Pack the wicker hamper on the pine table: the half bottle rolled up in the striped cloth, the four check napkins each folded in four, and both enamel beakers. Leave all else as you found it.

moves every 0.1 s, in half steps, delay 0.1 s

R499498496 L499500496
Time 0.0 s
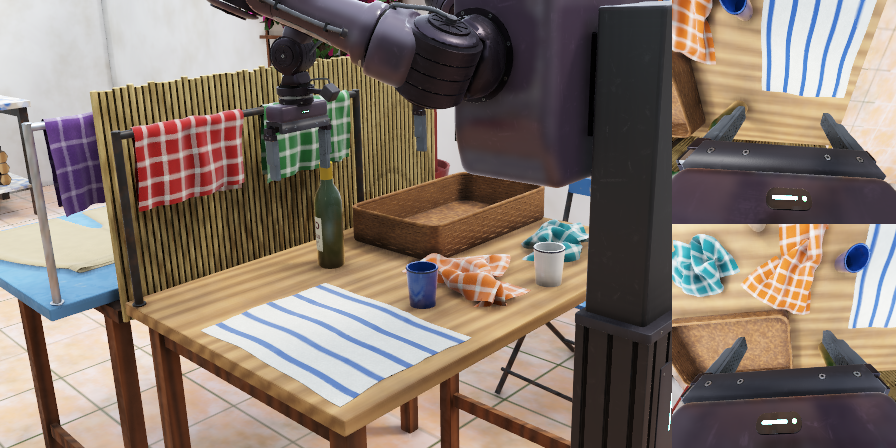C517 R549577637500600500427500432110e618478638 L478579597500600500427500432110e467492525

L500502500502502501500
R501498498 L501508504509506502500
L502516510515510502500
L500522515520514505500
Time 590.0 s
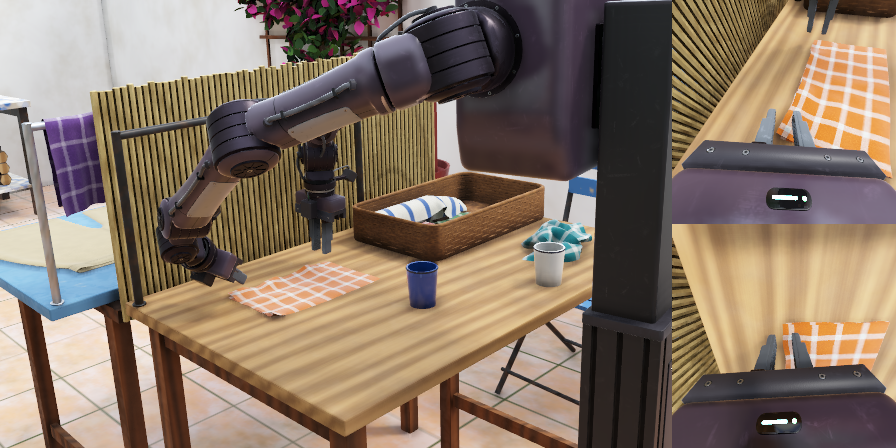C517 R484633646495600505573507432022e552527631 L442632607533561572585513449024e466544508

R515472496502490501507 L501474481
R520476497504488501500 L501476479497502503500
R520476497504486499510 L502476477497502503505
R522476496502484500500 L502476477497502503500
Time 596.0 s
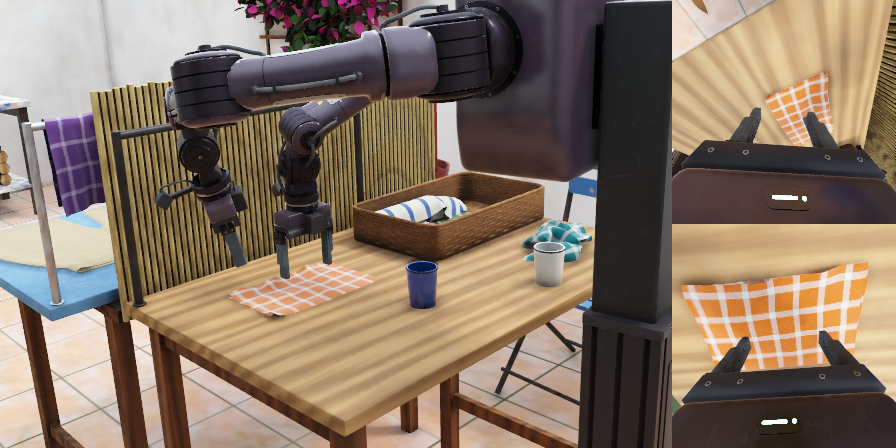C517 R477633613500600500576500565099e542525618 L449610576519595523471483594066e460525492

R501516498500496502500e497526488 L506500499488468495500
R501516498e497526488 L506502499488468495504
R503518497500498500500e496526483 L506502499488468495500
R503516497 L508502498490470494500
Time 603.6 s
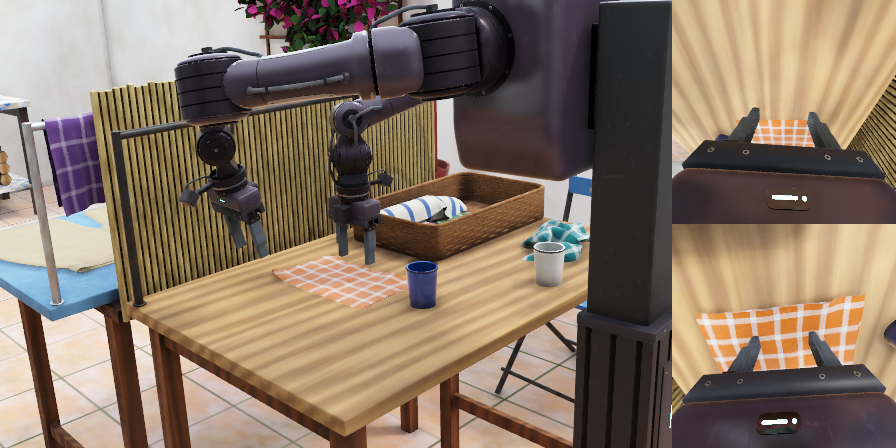C517 R504633627500600500566500425070e573538638 L455612588519597515439500579070e458526508

hold
hold
hold
hold
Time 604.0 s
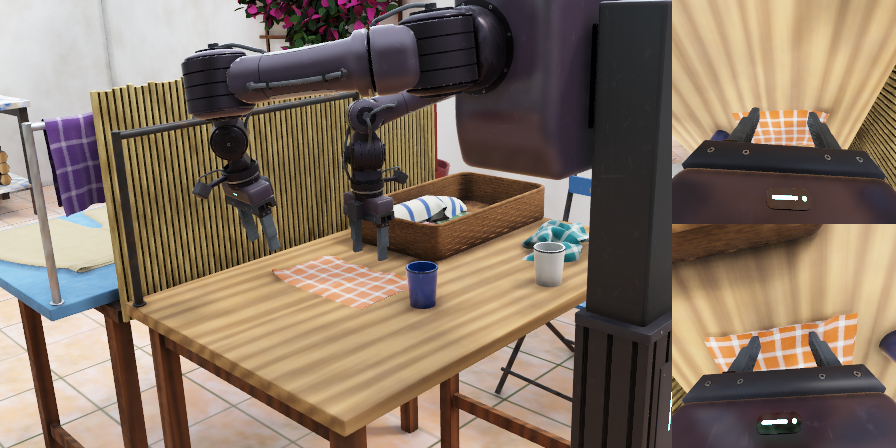C517 R510633631500600500563500422070e578538639 L459611593520597514443500582070e458526513

hold
hold
hold
hold
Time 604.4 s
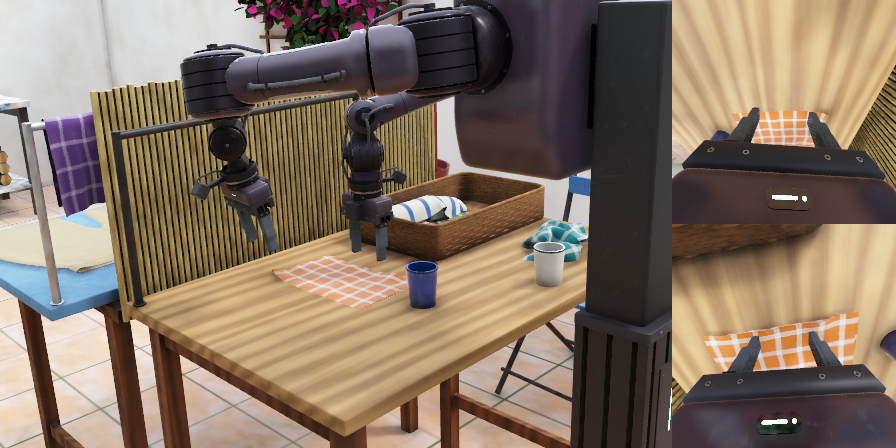C517 R509633631500600500563500422070e577538639 L458612594520597514442500582070e458526513

L509504502
R500500498500498500500 L518512508500498500500
R495502497499498502500 L529520517500494500500
R493502498499498502500 L537526522500494500500
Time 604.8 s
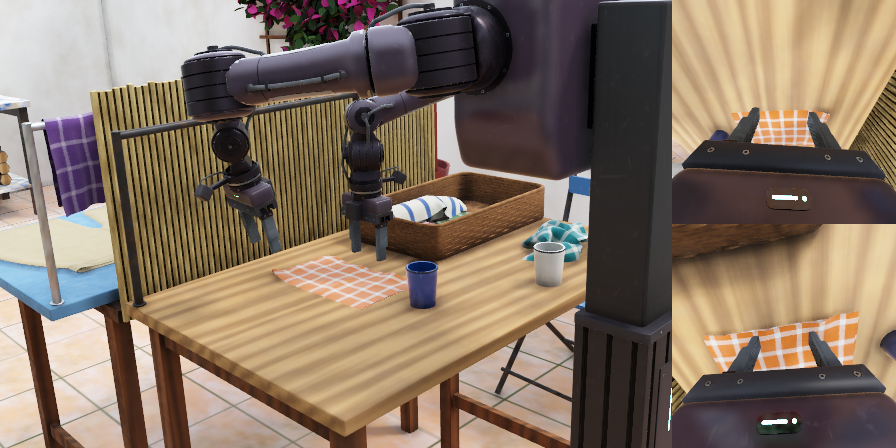C517 R509633631500600500563500423070e577538639 L460613594520597514442500581070e458527514

R495500497499496502500 L541530522500494500500
R495500495499496502500 L541530524500492500500
R495502495499496502500 L543530524502492500500
R493502496499496502500 L543530522502494501500
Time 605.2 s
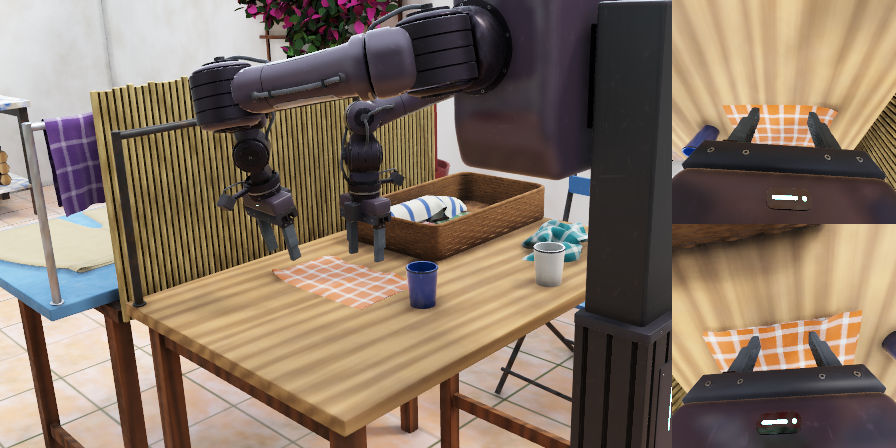C517 R508634630498600498565500424070e577538638 L469620600519597515438501578070e460531519

R493500498499496502500 L543530522500494500500
R495502497 L541530522500494500500
R495506497499498502500 L537534522500494500500
R495512495 L532538519500496500500
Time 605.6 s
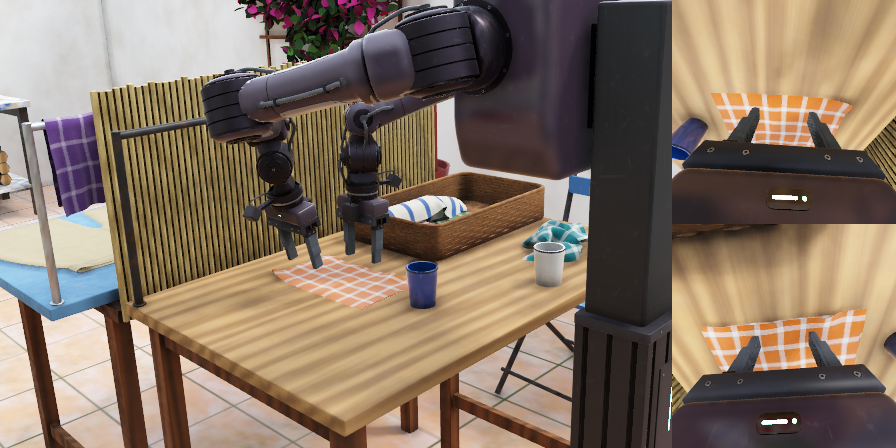C517 R506634630497600497567500426070e576538638 L478627606518597516434500575070e463536524

R497520495500498500500 L524544514
R499524494 L515546511502498500500
R499520496 L507538504
R499514496 L504526501
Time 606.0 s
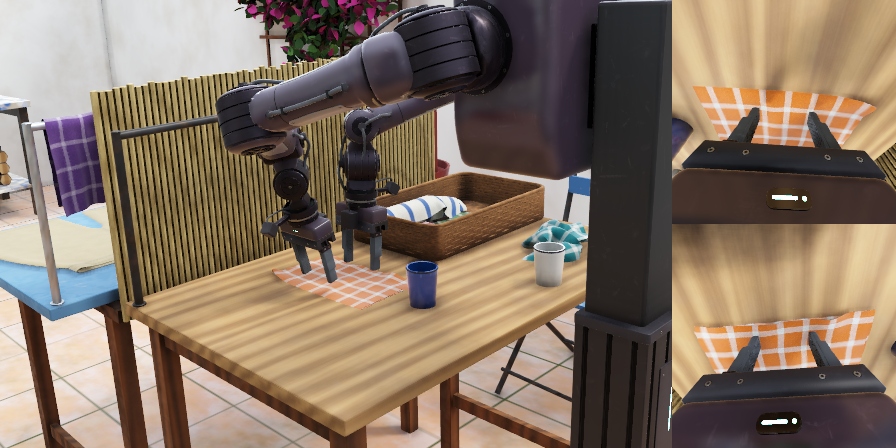C517 R505639630496600496568500427070e575541636 L484637610518597516432501573070e466542529

L502512500
R501502496
hold
hold
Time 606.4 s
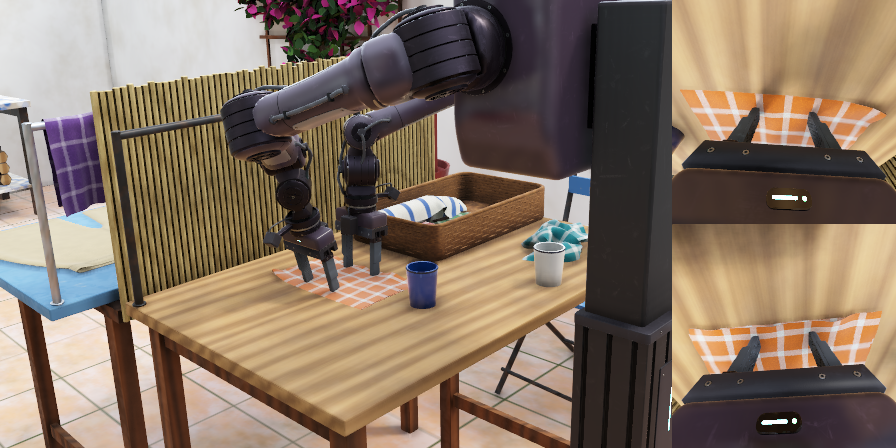C517 R505641629496600497568500427070e575542636 L484640610518597517432500573070e468544530

hold
hold
hold
R499498496
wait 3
R501500498 L501500496
R501502498 L501502498
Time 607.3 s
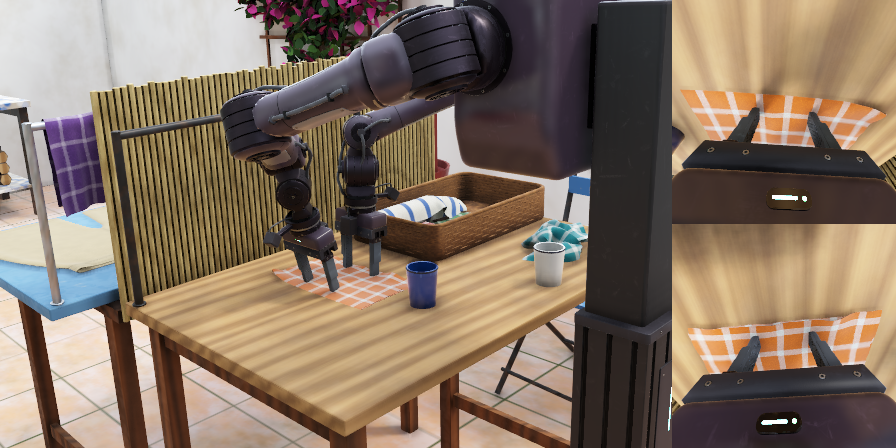C517 R505641629496600497568500427070e575542636 L484640610518597517432500573070e468544530

R501506498 L501502498
R500506498 L501502498
R500506498 L501504498
L501504498
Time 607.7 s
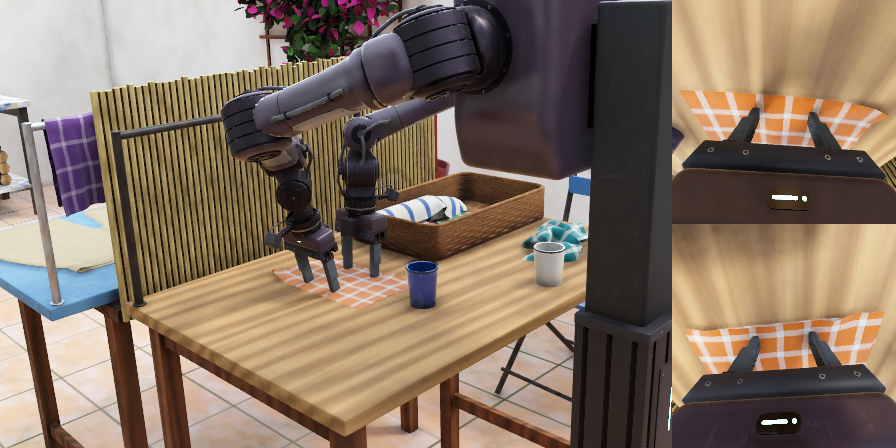C517 R505641629496600497568500427070e574542635 L484641610518597517432500573070e468544530

R501506498500500500490 L500506500500500500490
R501506498500500500490 L500506500500500500490
R500506498500500500490 L501508498500500500490
L501506498
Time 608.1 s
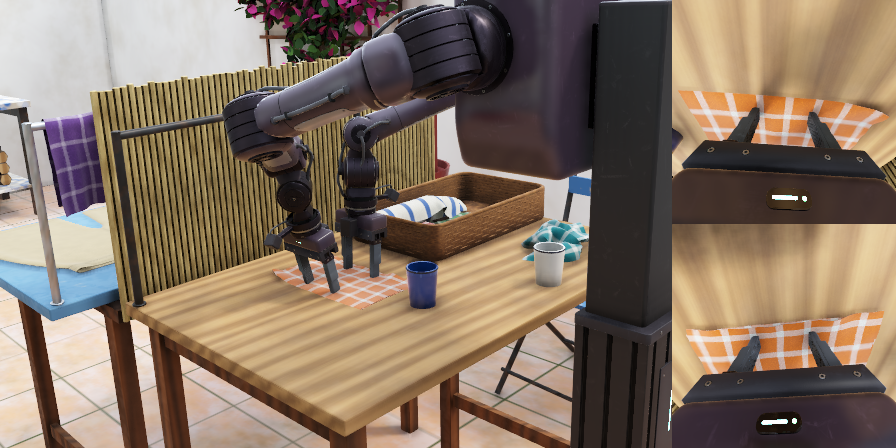C517 R505642629496600497568500427070e574542635 L484641610518597517432500573069e468544531

R501506498 L501506498500500500504
R501506498500500500504
R501506498500500500496 L499506496500500500496
hold
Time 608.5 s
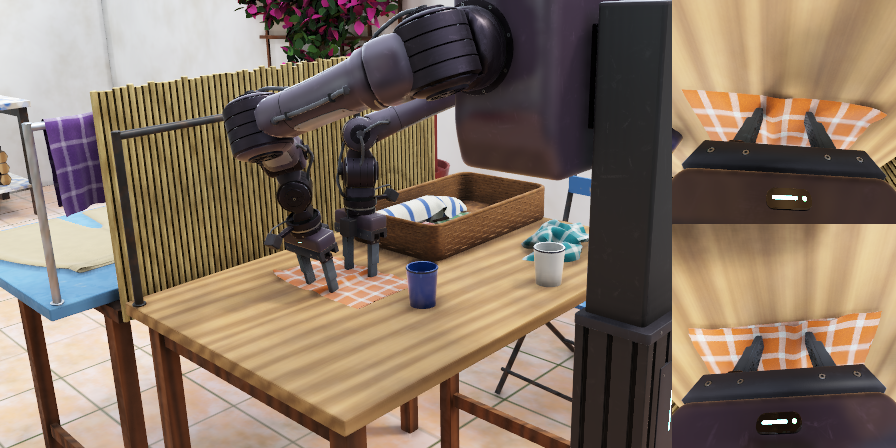C517 R504642629497600497568500427060e574542635 L485641611518597517432500573061e468544531

L501506496500500500490
L501506496500500500490
hold
L499506496498500500503
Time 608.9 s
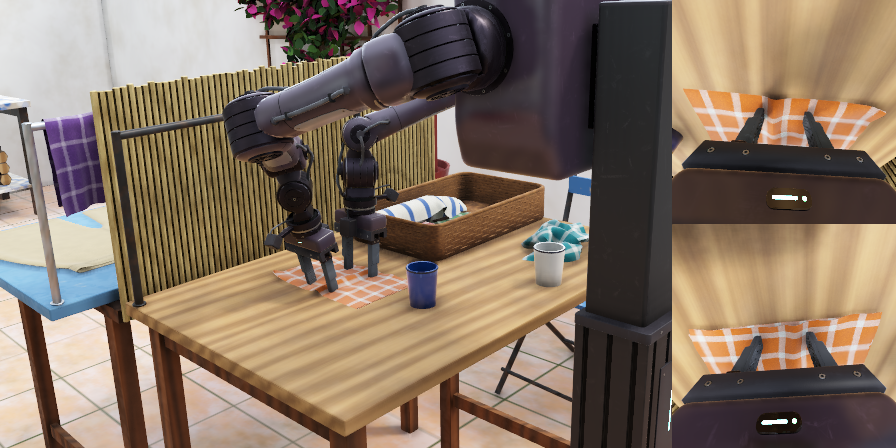C517 R504642629497600497568500427057e574542635 L485641611518597517432500573054e468544531

R501504498498500500491 L499508496498500500495
R501506498
R501506498500500500503 L499506496
hold
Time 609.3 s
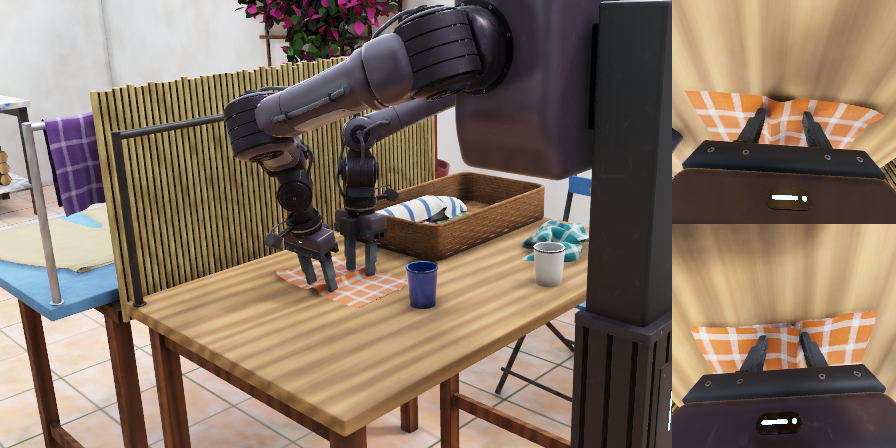C517 R504642629496600496568500427048e574542635 L485641611518597516432500574054e468544531

L501506496500500500500
hold
R501506498500500500495 L501506496500500500493
R501506498500500500490
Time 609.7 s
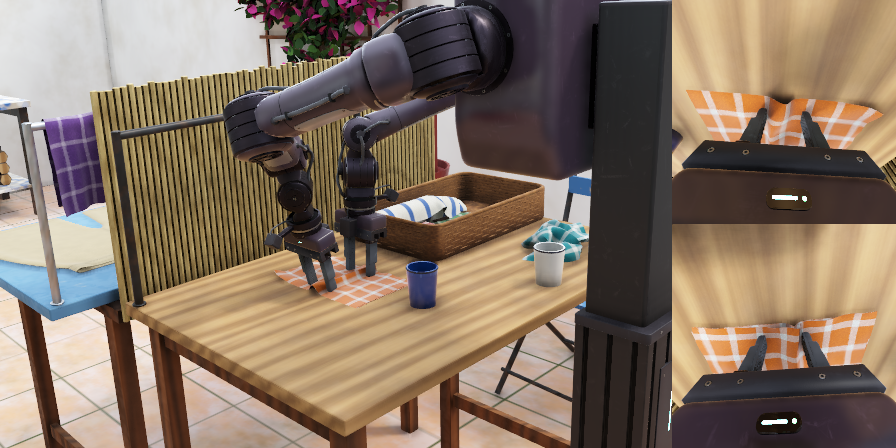C517 R504642629496600497568500427051e574542635 L485641611518597517432500574049e468544531

R503506497500500500490
hold
R502506500500500500504
hold
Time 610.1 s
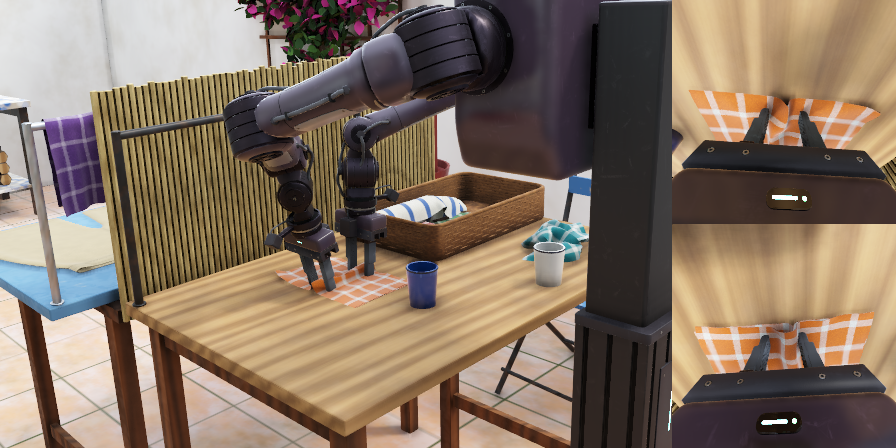C517 R504642629496600497568500427041e574542635 L485641611518597517432500574043e468544531

R501506498500500500496 L499508496500500500493
R501508498500500500490
R501506498500500500490 L499506496
R503506497500500500490 L499506496500498500504
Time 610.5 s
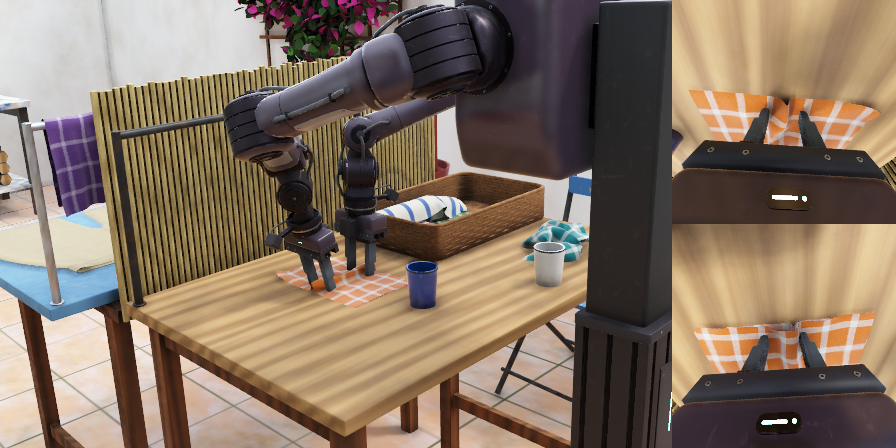C517 R504642629496600497568500427045e574542635 L485641611518597517432500574042e468544531

hold
R502508500500500500504
R502506500500500500496 L499506496500500500494
hold
